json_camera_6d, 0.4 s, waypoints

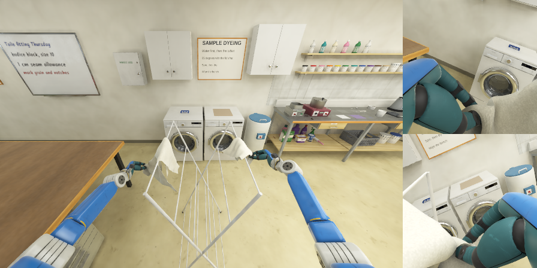R 295 130 796, -79 15 59, 47 -47 75, 0, tips 16 40 123, 16 55 125, 6 45 63. L -352 204 849, 62 18 76, 67 40 -63, 0, tips 14 -42 123, 17 -55 125, 6 -45 63. Base. Head 0 32. Camera 1742, 0 -85 -53
{"right": {"position": [0.295, 0.130, 0.796], "rotation": [-0.392, -0.868, -0.307, 0.468, -0.475, 0.746], "gripper": 0.000, "thumb": [0.016, 0.040, 0.123], "index": [0.016, 0.055, 0.125], "middle": [0.006, 0.045, 0.063]}, "left": {"position": [-0.352, 0.204, 0.849], "rotation": [0.416, -0.901, -0.126, 0.666, 0.396, -0.632], "gripper": 0.000, "thumb": [0.014, -0.042, 0.123], "index": [0.017, -0.055, 0.125], "middle": [0.006, -0.045, 0.063]}, "base": [0.000, 0.000, 0.000], "head": [-0.001, 0.559]}

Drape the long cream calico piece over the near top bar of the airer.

{"right": {"position": [0.295, 0.130, 0.796], "rotation": [-0.392, -0.867, -0.307, 0.467, -0.475, 0.746], "gripper": 0.000, "thumb": [0.017, 0.053, 0.119], "index": [0.019, 0.040, 0.119], "middle": [0.006, 0.045, 0.063]}, "left": {"position": [-0.352, 0.204, 0.849], "rotation": [0.416, -0.901, -0.126, 0.666, 0.396, -0.632], "gripper": 0.000, "thumb": [0.017, -0.055, 0.118], "index": [0.019, -0.040, 0.119], "middle": [0.006, -0.045, 0.062]}, "base": [0.000, 0.000, 0.000], "head": [0.002, 0.559]}
